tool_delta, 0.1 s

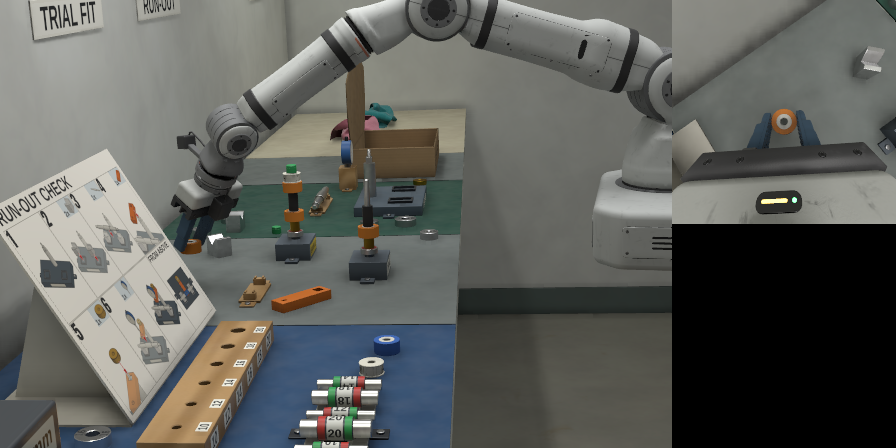R -269 435 1741, -41 86 31, 61 1 79, 35. Camera 514, -1 23 97, 100 5 0

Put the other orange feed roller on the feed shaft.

R479535458490499517466
